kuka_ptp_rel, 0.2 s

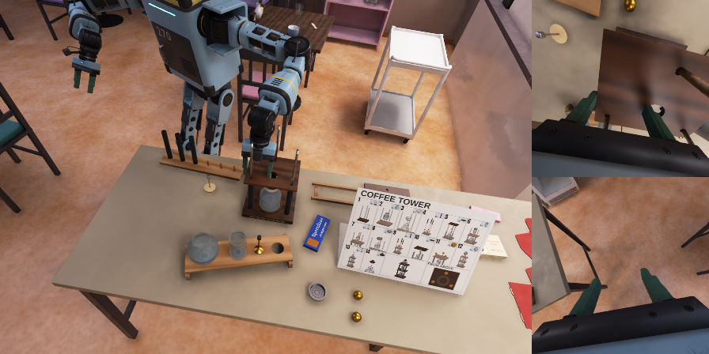R joints 84 56 -91 126 -138 66 -115, 456 -198 216, 55 15 -82, 26 -96 0, 70. L joints 99 102 -105 92 85 -63 -158, 294 689 194, 18 11 -98, -52 85 -1, 76. Torso joints 506. Base. Camera 861 1166 993, -53 -41 -74, -65 76 5

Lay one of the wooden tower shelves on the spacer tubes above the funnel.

L: PTP_REL {A1 -0.66, A2 -0.69, A3 -1.02, A4 -0.74, A5 0.39, A6 1.71, A7 -0.02}
L: GRIP(65.7)
